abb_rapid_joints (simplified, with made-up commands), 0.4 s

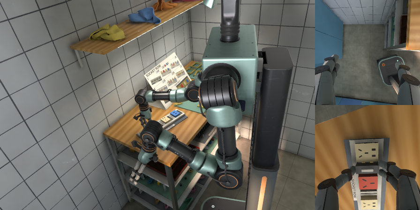R joints 25 -4 63 -4 -88 36, 549 -198 61, 0 0 -100, 83 -55 0, 50, tips 0 -34 146, 12 33 147, -12 33 147. L joints -12 5 135 5 -105 72, 385 249 216, 29 0 -96, -35 -93 -11, 126, tips 0 75 145, 12 -74 147, -12 -74 147. Torso joints 885. Base. Camera 19 855 1011, 32 -77 -56, -95 -29 -15
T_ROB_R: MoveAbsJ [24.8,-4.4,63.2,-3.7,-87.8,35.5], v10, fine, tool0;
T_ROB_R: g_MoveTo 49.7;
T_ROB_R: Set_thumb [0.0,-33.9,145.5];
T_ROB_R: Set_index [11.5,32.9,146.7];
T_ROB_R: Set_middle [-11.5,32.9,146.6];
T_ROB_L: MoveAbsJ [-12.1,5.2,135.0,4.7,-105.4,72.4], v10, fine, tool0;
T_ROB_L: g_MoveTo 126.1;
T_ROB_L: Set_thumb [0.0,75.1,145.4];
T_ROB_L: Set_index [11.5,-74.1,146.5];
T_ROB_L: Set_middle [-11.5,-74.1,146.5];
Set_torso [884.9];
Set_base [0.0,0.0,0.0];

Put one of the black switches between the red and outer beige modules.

T_ROB_R: MoveAbsJ [25.6,-4.3,59.2,-3.7,-84.8,35.9], v40, fine, tool0;
T_ROB_R: g_MoveTo 34.6;
T_ROB_R: Set_thumb [0.0,-26.8,144.5];
T_ROB_R: Set_index [11.5,27.8,146.4];
T_ROB_R: Set_middle [-11.5,27.9,145.7];
Set_base [0.1,0.0,0.0];
